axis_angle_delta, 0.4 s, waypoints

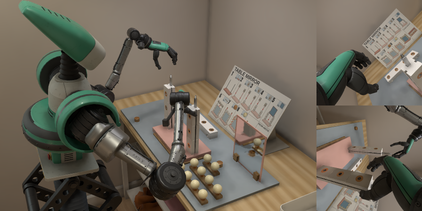R 492 -24 256, 71 16 -69, -21 98 1, 65, tips 15 7 125, 24 86 125, 6 86 125, -10 41 65, -22 40 58. L 552 304 328, 26 -4 -96, -92 28 -27, 60, tips 15 -10 124, 21 -85 126, 4 -84 125, -12 -85 121, -27 -84 111. Base. Camera -148 -1183 1026, 35 80 -49, 91 -41 -2

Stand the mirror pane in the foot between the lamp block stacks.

right position: -1.2 -5.0 5.3; rotation: 0.27 0.38 -0.88 25.8; gripper: 6.5; thumb: 0.0 0.0 0.0; index: 0.0 0.1 0.0; middle: 0.0 0.0 0.0; ring: 0.0 -0.1 0.0; little: 0.1 -0.1 0.1
left position: 8.2 -1.5 -6.9; rotation: -0.60 0.74 0.31 19.4; gripper: 6.0; thumb: 0.0 0.1 0.0; index: 0.0 0.0 0.0; middle: 0.0 0.0 0.0; ring: 0.0 0.0 0.0; little: -0.1 -0.4 -0.1
base: 0.0 0.0 0.0
